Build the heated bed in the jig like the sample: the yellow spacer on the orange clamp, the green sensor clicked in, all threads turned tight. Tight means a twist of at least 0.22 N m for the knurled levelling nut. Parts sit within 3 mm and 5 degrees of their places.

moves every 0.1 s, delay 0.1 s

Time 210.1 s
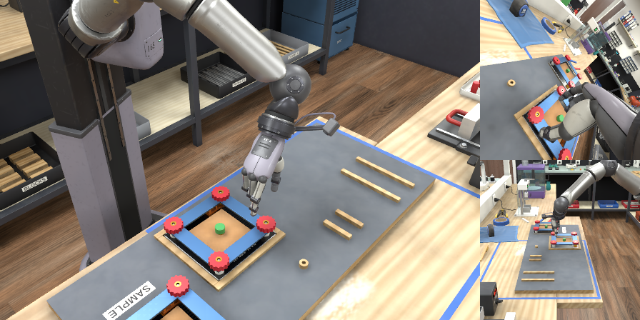C538 R510630400500600500446500416041t512503604i513576605m506537562r491533555e460548443

R474471526e474470513
R477486523e480479509
R485496515e489489505
hold
hold
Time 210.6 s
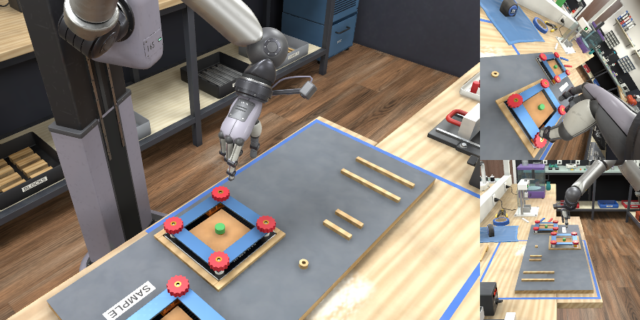C538 R501623408500600500446500416041t512503604i513576605m506537562r491533555e452539447

hold
hold
hold
hold
hold
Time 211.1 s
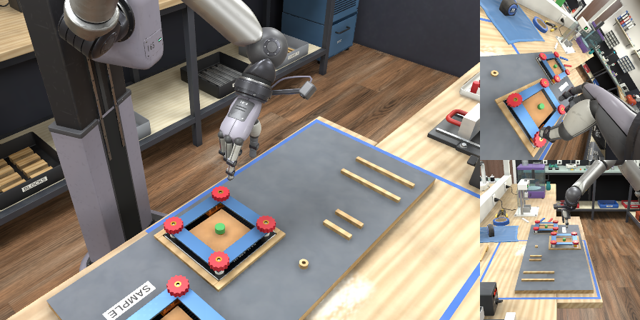C538 R501623408500600500446500416041t512503604i513576605m506537562r491533555e452539447

hold
hold
hold
hold
hold
